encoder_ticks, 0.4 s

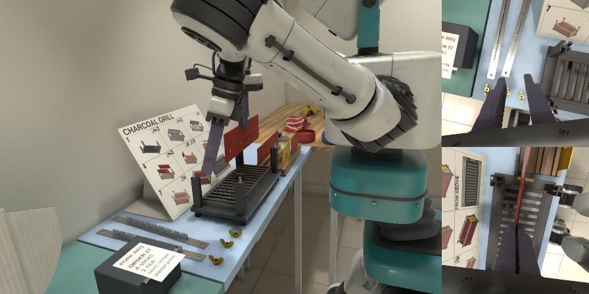R joints 119 31 -99 100 -65 91 -23, 428 -113 1059, 1 0 -100, -100 0 -1, 2. L joints 139 47 -117 130 103 -80 95, 387 204 1043, 29 11 -95, 34 -94 0, 30. Torso joints 348. Base. Camera 58 763 1279, 45 -85 -29, -89 -44 -8
3399,2396,917,3186,1303,3088,1791,2,3628,2578,713,3528,3224,1136,3131,30,348,0,0,2048

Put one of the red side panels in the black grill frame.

3369,2218,922,2989,1306,3088,1774,0,3629,2578,714,3528,3226,1135,3131,30,347,0,0,2048
